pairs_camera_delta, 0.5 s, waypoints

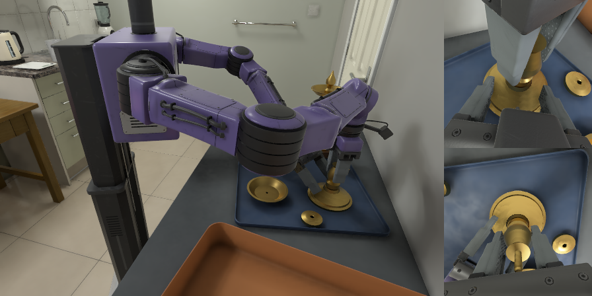R 307 68 709, 0 87 49, -2 49 -87, 41. L 291 101 750, 51 82 -25, -78 31 -54, 72. Base. Camera 1351, 1 -86 -50

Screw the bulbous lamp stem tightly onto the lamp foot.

R: position x=+0 y=+0 z=+0 rotation rx=-0.1 ry=+57.2 rz=+32.9 grip=-8 | L: position x=+1 y=+5 z=+2 rotation rx=+0.2 ry=-0.3 rz=+0.4 grip=-1 | base forward=+0 left=+0 turn_left=+0.0
